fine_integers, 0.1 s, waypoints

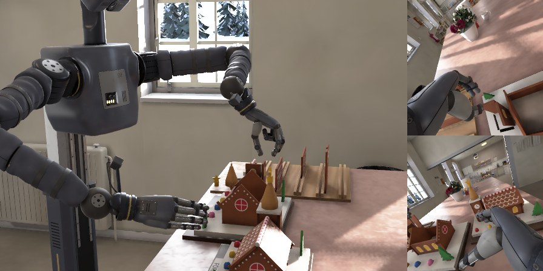R 533 -235 1024, 13 89 -44, 98 -4 20, 96, tips 15 -12 123, 21 106 124, 4 106 125, -13 107 122, -28 104 102. L 568 167 1087, 4 -4 -100, -92 -40 -2, 24, tips 15 -27 125, 24 -67 126, 6 -66 125, -10 -41 65, -22 -39 59. Base. Camera 1211 -1238 1480, -51 83 -22, 85 52 -2
53279,-23512,102414,-15301,-16590,-11560,9600,1496,-1205,12306,2111,10568,12423,396,10635,12532,-1253,10671,12162,-2814,10437,10222,56797,16719,108734,26143,-17180,926,2432,1457,-2720,12454,2363,-6683,12571,597,-6622,12520,-976,-4061,6461,-2155,-3941,5863,0,0,0

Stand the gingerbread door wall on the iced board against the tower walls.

53283,-23422,102444,-15309,-16595,-11553,9600,1492,-1200,12307,2113,10562,12425,393,10631,12533,-1256,10666,12164,-2816,10434,10224,59498,23129,110479,26230,-17020,914,2475,1468,-2691,12457,2360,-6698,12570,680,-6653,12594,-978,-4076,6573,-2130,-3944,5885,-1,1,13
